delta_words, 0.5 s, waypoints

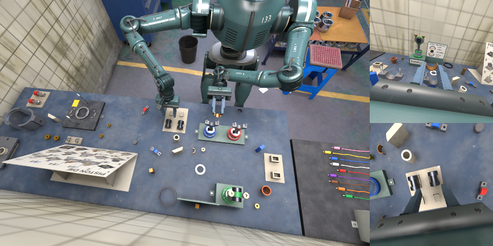R -114 780 406, -4 97 -25, -99 -1 12, 50. L 125 674 360, -14 7 -99, -99 6 14, 28. Base. Camera 1697, -3 91 41, 100 4 0

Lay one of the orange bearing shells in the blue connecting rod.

R left 10 down 3 near 1 tipaway 0 L left 17 down 36 away 9 tipnear 4 tipleft 3 close 2 B500500500
